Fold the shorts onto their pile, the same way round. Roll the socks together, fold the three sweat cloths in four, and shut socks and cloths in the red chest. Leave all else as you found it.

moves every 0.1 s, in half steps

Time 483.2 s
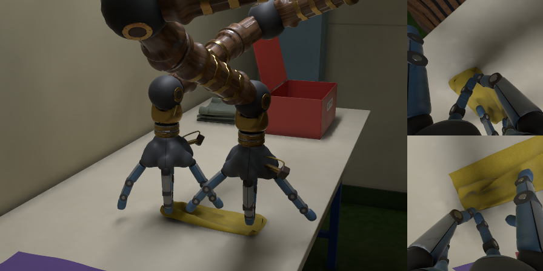C517 R477636562500600500499500400000t500490681i624500674m500508682r384500677e545529634 L525635543500600500481500402000t500507679i639500664m500491680r359500661e474510471

L500500502t500503500i502500498m500500498r501500501
L498502506t500514501i508500494m500484502r497500498
L500506504t500523501m500479502r494500495
L502510500i508500493m500478500
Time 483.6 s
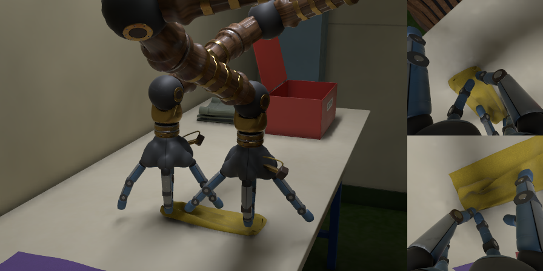C517 R477636562500600500499500400000t500490681i624500674m500508682r384500677e545529634 L525636543500600500481500402018t500519679i640500663m500481680r356500660e474510471

L502514498t500513500m500487499
L502516498i505500496r497500497
L502520500t500501500e503510508
L502520500m500500499
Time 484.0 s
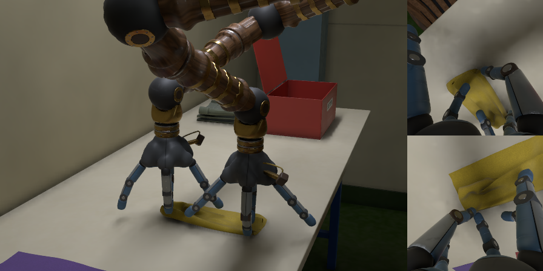C517 R477636562500600500499500400000t500490681i624500674m500508682r384500677e545529634 L525640543500600500481500402043t500532679i644500660m500469679r357500660e475513472

L502510500
Lm500501500
L502500498
hold
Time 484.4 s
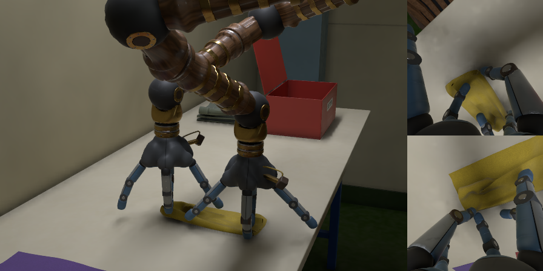C517 R477636562500600500499500400000t500490681i624500674m500508682r384500677e545529634 L525641543500600500481500402042t500531679i646500658m500470679r357500660e475514472

hold
hold
L502500502t500494500m500505500r497500497
L502500504
L502500506t500494499m500505500
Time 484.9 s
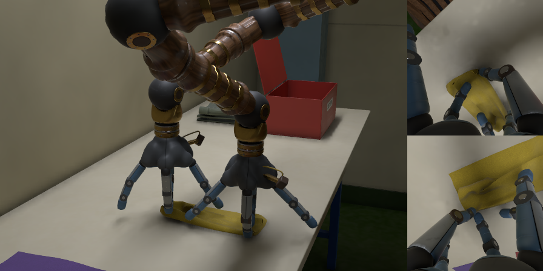C517 R477636562500600500499500400000t500490681i624500674m500508682r384500677e545529634 L525641544500600500481500402032t500526679i646500658m500474679r357500660e475514473

L504500506t500494499m500505500r497500497
L504500504t500494500m500505500
L504500504m500504500
L502500504t500495500m500504500
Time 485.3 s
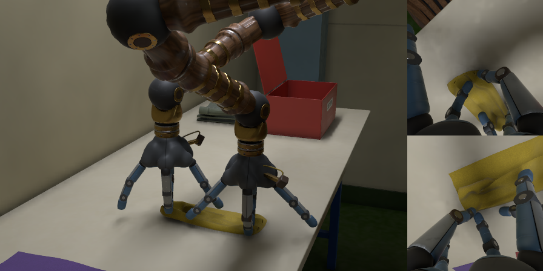C517 R477636562500600500499500400000t500490681i624500674m500508682r384500677e545529633 L525641545500600500481500402021t500520679i646500658m500479678r358500661e475514474

L502500506t500494500m500504501
L504498506t500494500m500504501
L504498504t500495500m500504501
L504500504t500494500m500505500
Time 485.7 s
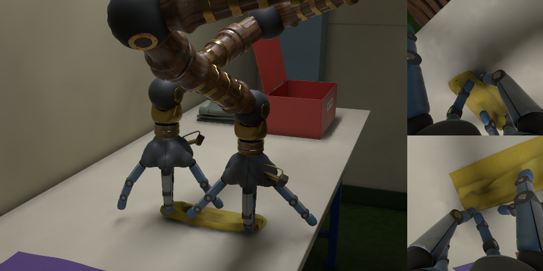C517 R477636562500600500499500400000t500490681i624500674m500508682r384500677e545529633 L525641547500600500481500402009t500513679i646500658m500485679r358500661e476514475

L504500504t500494500m500505500
L504500504t500494500m500505500
L502500504t500494499m500505500
L502500502t500493500m500505500
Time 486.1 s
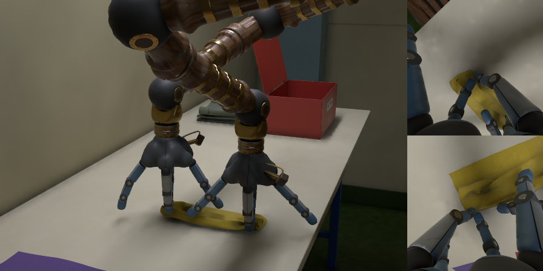C517 R477636562500600500499500400000t500490681i624500674m500508682r384500677e545529633 L526641548500600500481500402000t500509680i646500658m500489680r358500661e476514476

Lt500495500m500507501
Lt500492496i499500500m500509496
Lt500481490i496500504m500522486r500500499
Lt500471484i492500506m500532476r503500503
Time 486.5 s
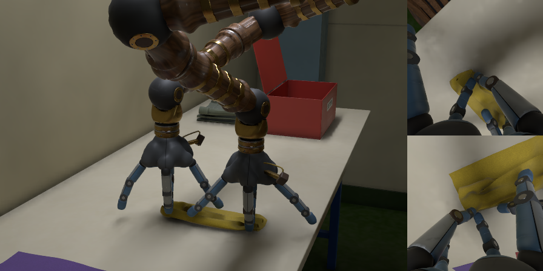C517 R477636562500600500499500400000t500490681i624500674m500508682r384500677e545529633 L526641548500600500481500402000t500508682i644500659m500490681r360500663e476514476

Lt500470483i492500506m500535474r507500505
Li492500506r507500505
Li492500506r507500505
Li492500505r508500505
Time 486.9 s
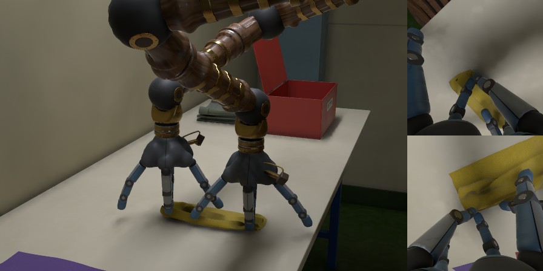C517 R477636562500600500499500400000t500490681i624500674m500508682r384500677e545529633 L526640548500600500481500402000t500507682i634500667m500489681r368500668e476514476

Li492500505r508500505
Li492500505r507500504
Li492500505r507500504
R500490498 L502496498i491500505r506500503
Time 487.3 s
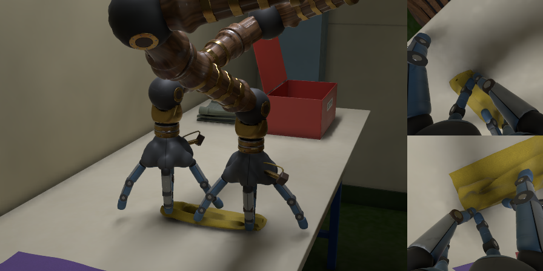C517 R477635562500600500499500400000t500490681i624500674m500508682r384500677e545529633 L526640548500600500481500402000t500507682i624500673m500489681r376500674e476514476

R500480498 L500484498i491500504r505500503
R502476498 L500476498i493500503r504500502
R502476498i505500497 L502474496r504500501
R500476498 L502474496r502500501e496478500
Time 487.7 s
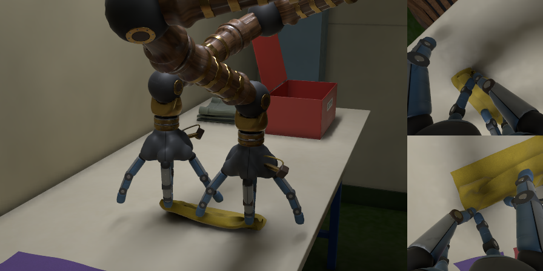C517 R477631562499600500499500400000t500490681i625500673m500508682r384500677e545527634 L526636547500600500481500402000t500507682i616500676m500489681r382500676e475511475

R500476498 L502472498r502500501
R502484498 L500480500r502500501
hold
R502498500 L502500498
hold
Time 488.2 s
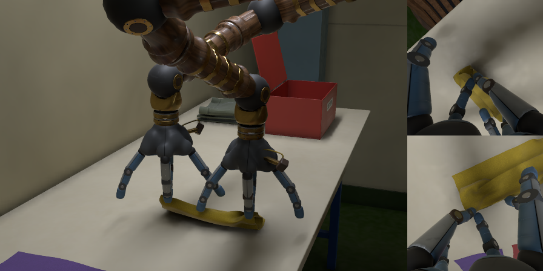C517 R477628562500600500499500400000t500490681i629500671m500508682r384500677e544525635 L525632547500600500481500402000t500507682i616500677m500489681r385500677e474508474

hold
hold
hold
hold
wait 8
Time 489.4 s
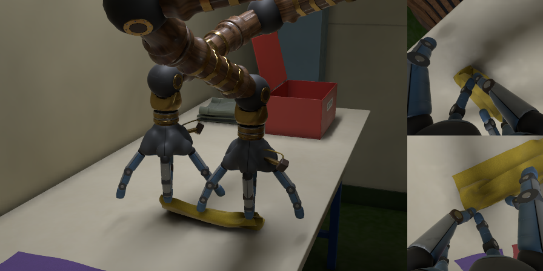C517 R477628562500600500499500400000t500490681i629500671m500508682r384500677e544525635 L525632547500600500481500402000t500507682i616500677m500489681r385500677e474508474

R502496500 L502496500
R504480504e498484506 L504478502
R505464510 L506458506
R507456515 L505450508
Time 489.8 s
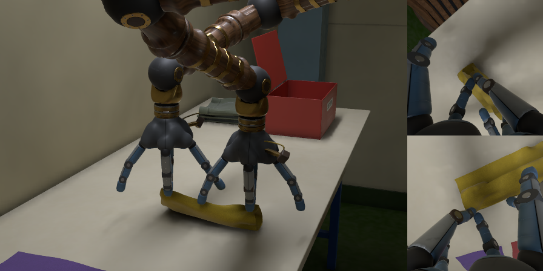C517 R477623564499600500499500400000t500490681i629500671m500508682r384500677e544522637 L526626548500600501481501402000t500507682i616500677m500489681r385500677e474505474

R509456513 L505450508
R507456513 L508450507e497464508
R507456515 L505450508
R511458519 L509454515
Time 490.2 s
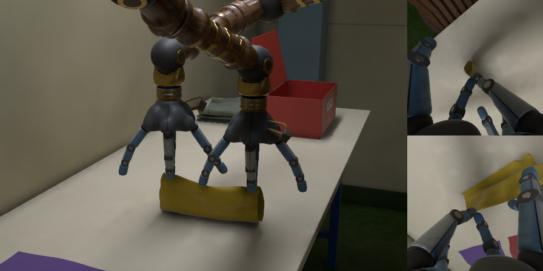C517 R479613567499600500499500400000t500490681i629500671m500508682r384500677e546518642 L527616550500600501481501402000t500507682i616500677m500489681r385500677e473498475

R514460527 L512456523
R514460531e516476525 L516458527
R514460531e514472523 L514458527
R514460531 L514458527
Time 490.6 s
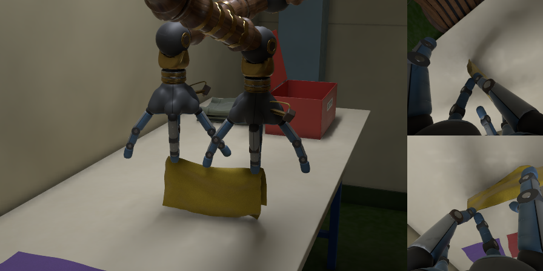C517 R481605574499600500499500400000t500490681i629500671m500508682r384500677e550512648 L530606556500600500481500402000t500507682i616500677m500489681r385500677e473493480

R514462527 L514462523
R509476515 L509478513
R504492504 L504492504
hold
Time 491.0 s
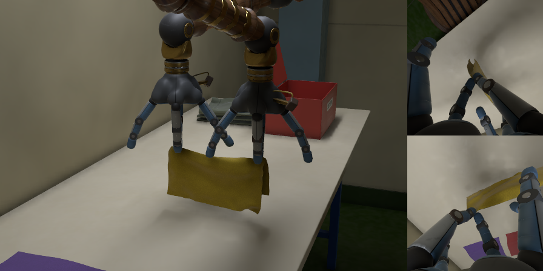C517 R483601577499600500499500400000t500490681i629500671m500508682r384500677e553509651 L531602559500600500481500402000t500507682i616500677m500489681r385500677e474491483

hold
hold
hold
hold
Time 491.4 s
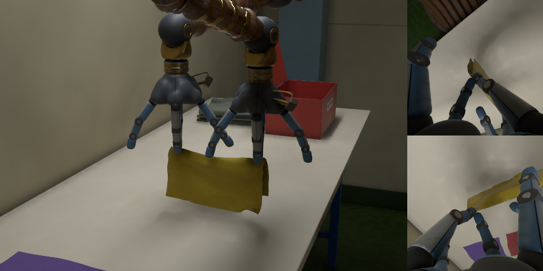C517 R483601577500600500499500400000t500490681i629500671m500508682r384500677e553509651 L531602559500600500481500402000t500507682i616500677m500489681r385500677e474491483

hold
hold
hold
hold
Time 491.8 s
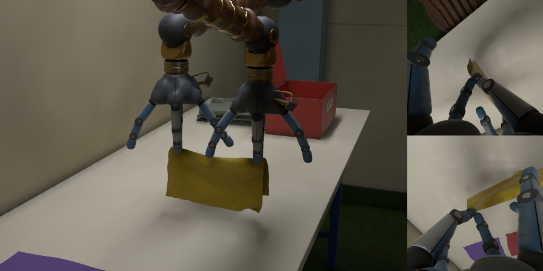C517 R483601577500600500499500400000t500490681i629500671m500508682r384500677e553509651 L531602559500600500481500402000t500507682i616500677m500489681r385500677e474491483

hold
hold
hold
hold
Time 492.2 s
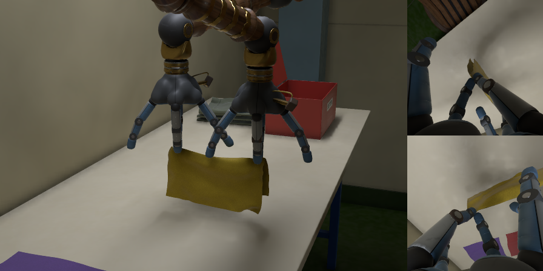C517 R483601577500600500499500400000t500490681i629500671m500508682r384500677e553509651 L531602559500600500481500402000t500507682i616500677m500489681r385500677e474491483

hold
hold
R504512500 L504510500
R504528504 L504522504
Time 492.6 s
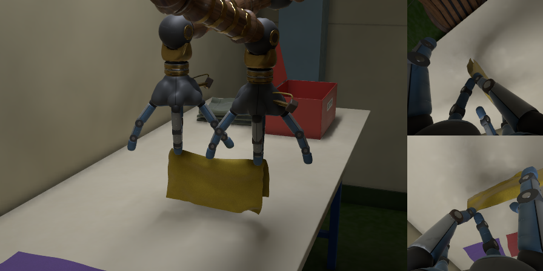C517 R483603577500600500499500400000t500490681i629500671m500508682r384500677e553510651 L531604559500600500481500402000t500507682i616500677m500489681r385500677e474491483

R503534508 L503526508e503516512
R505530510e504514500 L505524508e507514519
R511524517498500500500 L511520517498500502500
R512516525496500500500 L514516525496500502500
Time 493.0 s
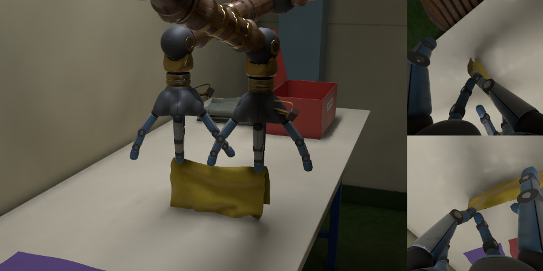C517 R484610581500600499499499400000t500490681i629500671m500508682r384500677e555513652 L532609563500600499481499402000t500507682i616500677m500489681r385500677e475495488

R514514531494500502500 L514514531494500502500
R513514533494500502500 L514514531494500502500
R514514531494500500500 L516514531496500502500
R514514529494500500500 L514514529496500502500
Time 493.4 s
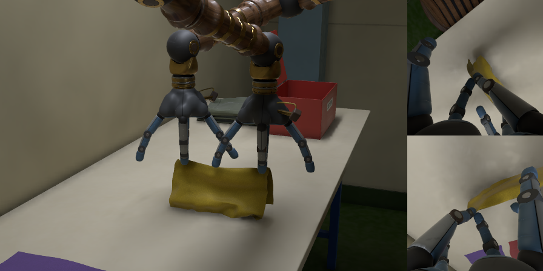C517 R487613588500600494499494400000t500490681i629500671m500508682r384500677e563516657 L535613570499600494481494402000t500507682i616500677m500489681r385500677e479499498

R514514529494500500500e527508516 L512514529496500502500e517510543
R514514529496500500500 L514514529496500502500
R512518529496500502500 L514518527496500502500
R512522527496502502500 L512524527496500502500
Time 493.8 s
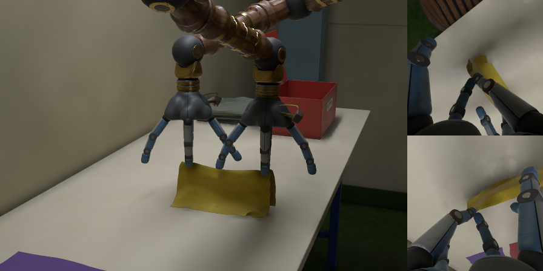C517 R489617595500600490499490401000t500490681i629500671m500508682r384500677e569518661 L538617577498599490481490402000t500507682i616500677m500489681r385500677e483501507

R512524525494500500500 L510524527496500502500
R512524525494500500500 L512524525496500500500
R512524525496500500500 L512524525496500500500e525520538
R512524527496500500500 L512524525496500502500
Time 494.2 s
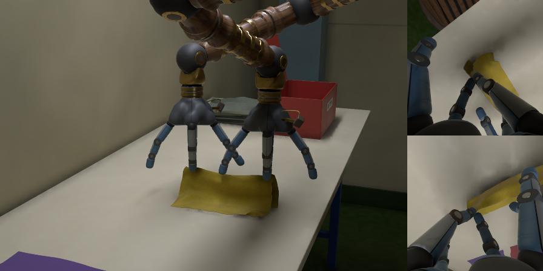C517 R492623601500599486499486401000t500490681i629500671m500508682r384500677e576522664 L540623583497599486482486403000t500507682i616500677m500489681r385500677e488506515

R512524525496500502500 L512524525496500502500
R512524525496500502500 L512526525496500502500
R512524527496500500500e518510505 L512524527498500502500
R512524527496500500500 L512524527498500502500
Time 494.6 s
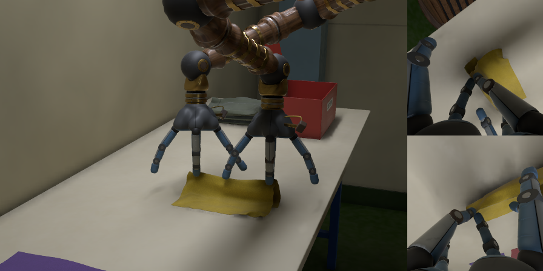C517 R494629607500598482499482402000t500490681i629500671m500509682r384500677e581525666 L542628589497598483482482403000t500507682i616500677m500489681r385500677e494511523

R512524527496500500500 L510524525496500502500
R512524527494500500500 L512524525496500502500
R512524525494502502500 L514524527496500502500e535518535
R512524525496502502500 L512524527e535518535
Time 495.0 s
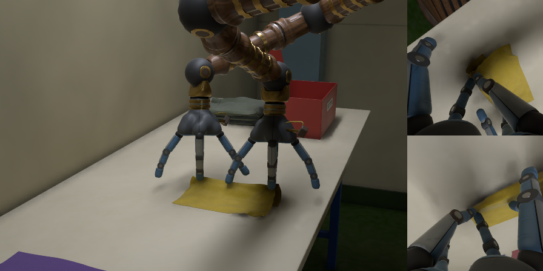C517 R496635613499598478499478402000t500490681i629500671m500509682r384500677e586529667 L545634596496598478482478404000t500507682i616500677m500489681r385500677e501516530

R512524527496500500500 L512524527498500502500e536522531
R510522523496500500500 L510522523496500502500e536524529
R507512513 L507512513e523514518
R504502502
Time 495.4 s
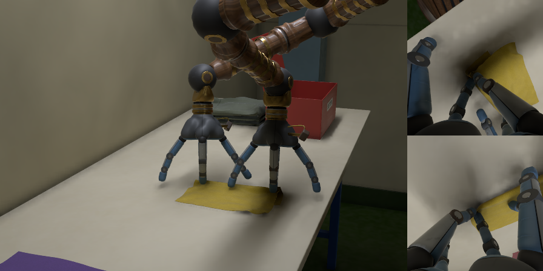C517 R498639618500597476498476403000t500490681i629500671m500509682r384500677e590532667 L547638600495597476482475405000t500507682i616500677m500489681r385500677e508519536

hold
L500498496
hold
hold
hold
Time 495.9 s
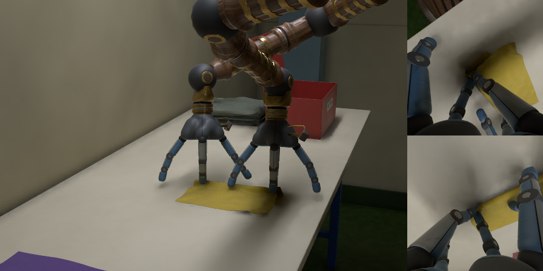C517 R498639618500597476498476403000t500490681i629500671m500509682r384500677e590532667 L546638600495597476482476405000t500507682i616500677m500489681r385500677e507519536

R502494502m500463474 L502494502m500536474
R504490506t500518488i504500497m500474482r492500496 L504490504t500482488i507500497m500526481r492500496
R505488508t500500496i510500493m500499495r483500491 L505488508t500501495i517500491m500504493r483500491
R507486511t500490498i509500493m500512496r477500487 L505488510t500514497i523500486m500490497r478500487
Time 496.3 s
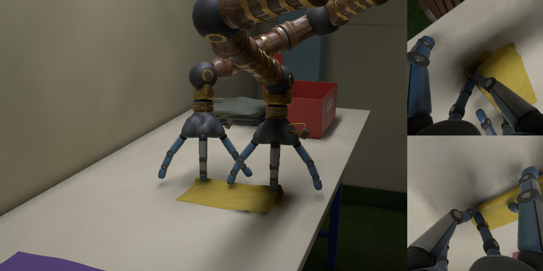C517 R499637619500597476498476403000t500490680i631500670m500509682r378500674e591531668 L547637601495597476482476405000t500507681i622500674m500489680r378500674e508519536

R507482515t500486500i516500487m500516498r478500485 L507484517t500516498i520500487m500488499r477500484
R509480517t500485500m500517499r485500489 L511482519t500517499i515500489m500486501r486500489
R507488511t500494500m500509501r491500493 L509486511t500507500i509500493m500493502r490500492
Ri505500496m500502500 Lt500501500
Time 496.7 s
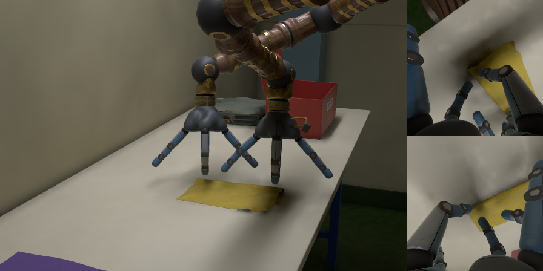C517 R500634623499597476498476403029t500476679i644500660m500524678r355500659e594529670 L549634605495597476482476405028t500525678i644500659m500477678r356500659e510518539

R500498498i503500497
Rt500501500m500498500 Lm500501500
Ri501500499
hold
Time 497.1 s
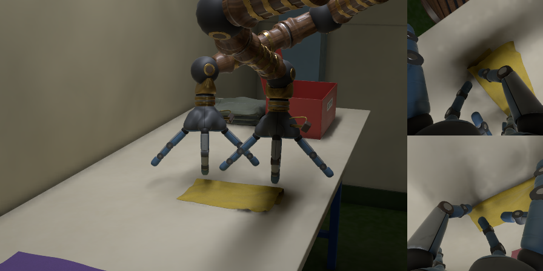C517 R500634623500597476498476403026t500477679i646500657m500523679r354500658e594529670 L548634605495597476482476405026t500523679i646500658m500477679r354500657e510518539

R502488500 L504488500
R502470504e498482506 L506470502e502482506
R499456508e499474510 L508456503e499474508
R499452508e499476508 L510454503e498476506
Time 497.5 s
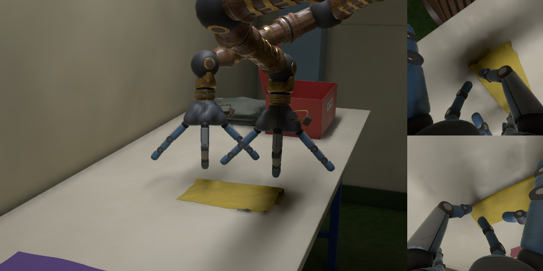C517 R500629625499597476498476403026t500477679i646500657m500523679r354500658e594525671 L549628606495597477482476405026t500523679i646500658m500477679r354500657e509514539

R500456504500502500500e499480508 L505456488502498498500
R500460504504506498500 L493462459504492498500
R502466500508510499500 L485466439506490500500
R502466498508512499500 L483468434508490501500e446474446
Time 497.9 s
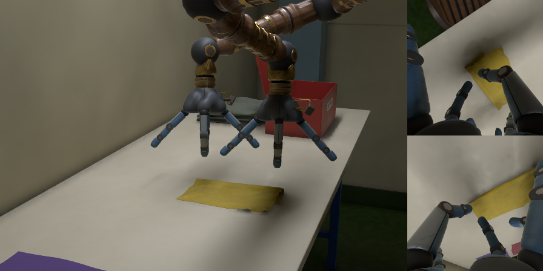C517 R500620626499598479494479402026t500477679i646500657m500523679r354500657e595520673 L548620599496598480487479403026t500523679i646500658m500477679r354500657e501508532

R504468498508510499500 L485468435508488499500e450470446
R504468502508510499500 L485468435506488498500
R504466502508512497500 L485468437506490498500
R504466502506512496500 L485468437506490498500
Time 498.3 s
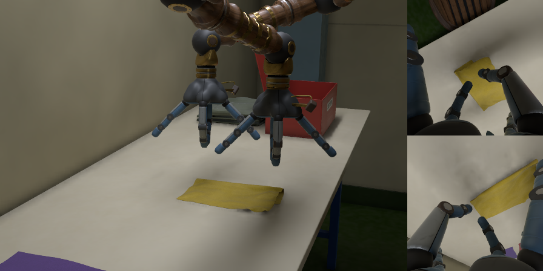C517 R500613627499599485485485402026t500477679i646500657m500523679r354500657e594514675 L545613585498599486495486401026t500523679i646500658m500477679r354500657e489502518

R502466500506510498500 L485468435506488498500e461476437
R502468500508510499500 L485468435506488500500
R502468498508510499500 L485466437506488500500
R504468500508512499500 L485466435506488498500
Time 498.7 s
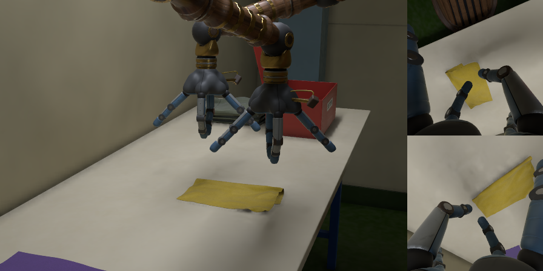C517 R501607628498600491477491403026t500477679i646500657m500523679r354500657e594510676 L541606572499600492504492400026t500523679i646500658m500477679r354500657e481496503

R504466500508512499500e486472501 L485468435506490498500e474476428
R502466500508510499500 L487470435506490498500e475472430
R502466502508510497500 L485468437506488500500
R504468500508510497500 L485468435506488500500
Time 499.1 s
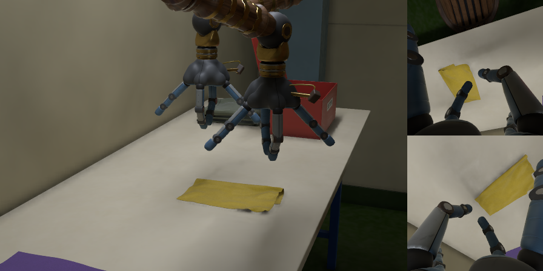C517 R501600629499600497468497405026t500477679i646500657m500523679r354500657e592503676 L538599558500600498513498401026t500523679i646500658m500477679r354500657e475491486

R502474498506508498500 L488476449506492500500
L496490476
hold
R502500502
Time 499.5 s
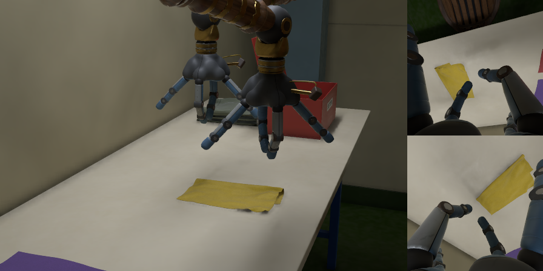C517 R501596629500600500465500406026t500477679i646500657m500523679r354500657e591501676 L536596552500600501516501401026t500523679i646500658m500477679r354500657e473489478

hold
R500508494500496500500t500497500m500503500 L505508512500504500500t500505500m500494500
R499526486500490500500 L509528541500512500500t500507500m500493500
R497540486500484500500 L511542563500516500500t500506500e515528565
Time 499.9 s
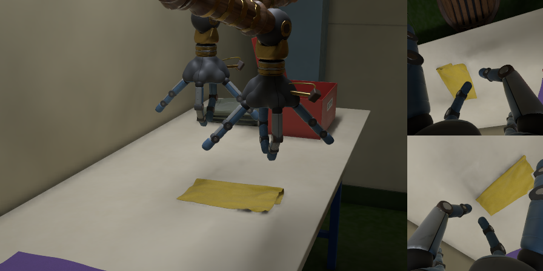C517 R501599628500600500468500405029t500475679i646500657m500524679r354500657e591503676 L537599556500600500512500401033t500527679i646500658m500474679r354500657e474492483

R497544488502482500500 L512544571500518500500e520528572
R497542488502482500500 L514542571500518500500e521530566
R497542484500482502500 L513542569502518500500e523530562
R497542484500482502500 L513542567502518500500
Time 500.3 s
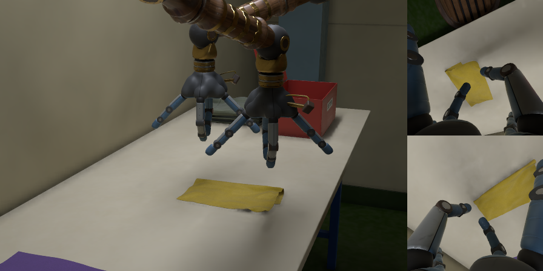C517 R500610626500600500482500402031t500474679i646500657m500525679r354500657e587508674 L539609573500600499498499400040t500530679i646500658m500470679r354500657e479498499

R497542486500482500500 L513542567502518500500
R497542484500482500500e483520489 L513542569502518500500
R499542486502482502500e483518489 L513544569504518500500
R497542488502486502500 L513544559504514502500
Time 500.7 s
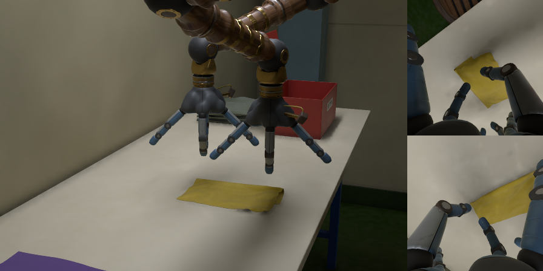C517 R499620623500600500496500400031t500474679i646500657m500525679r354500657e584512671 L542619589501600499484499401040t500530679i646500658m500470679r354500657e486506512

R499542488 L511542541e529526540
R499542488 L512542527
R499542490 L510542525502500500500
R499542490 L512542523
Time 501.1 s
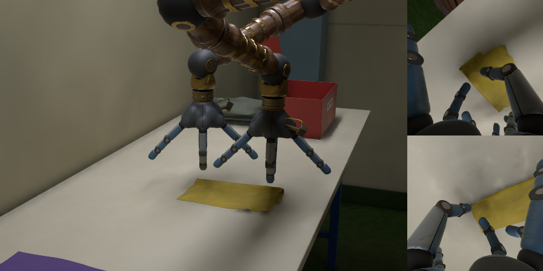C517 R499630621500600500499500400031t500474679i646500657m500525679r354500657e582519669 L544629597500600499481499402040t500530679i646500658m500470679r354500657e492512520

R499542492 L512542525
R499538492 L511538519
R500530494e491516489 L505530508e513518511
R502522498500500500500 L500524498
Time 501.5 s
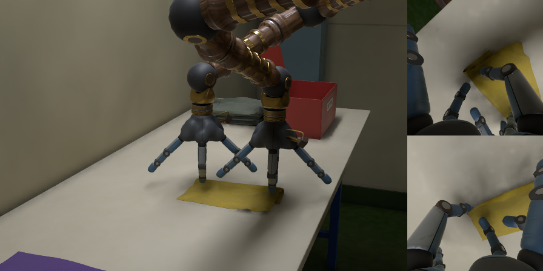C517 R498638620500600500499500400031t500474679i646500657m500525679r354500657e581524666 L546638601500600499481499402040t500530679i646500658m500470679r354500657e497518524

R502520498 L500520496
R500516496 L502514498
L502506498
hold
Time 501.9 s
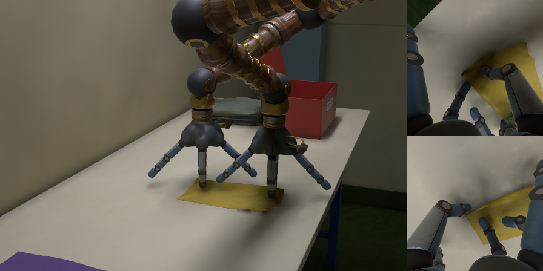C517 R498642620500600500499500400031t500475679i646500657m500525678r354500657e580525665 L546641601500600500481500402039t500530679i646500658m500470679r354500657e498520524

hold
Rm499501501
Rt500504500m499496500 L500500496t500495500m500506500
R502502496 L500500494
R500502494t500505500m500496500 L499500492
